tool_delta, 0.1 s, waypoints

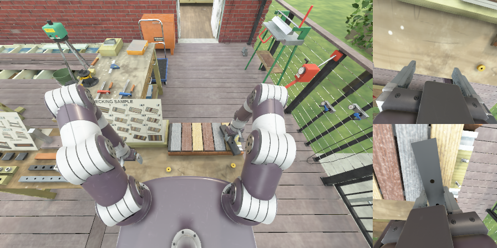R 284 768 428, 0 100 0, 96 0 28, 43. L -314 762 269, 0 100 1, 100 0 1, 94. Base. Head 0 55. Camera 877, 0 82 57, 100 0 0

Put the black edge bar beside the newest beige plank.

R521523500499501519490 L500499500500499500501 B500500500 E500500
